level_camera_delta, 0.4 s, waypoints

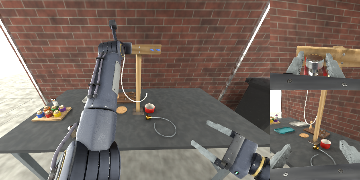R 268 316 235, -57 7 82, 79 -25 56, 110. L -63 17 561, 8 -5 99, 100 0 -8, 48. Camera 553, 0 46 89, 100 0 0

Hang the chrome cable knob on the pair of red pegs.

R500500500 L500500499500500500513
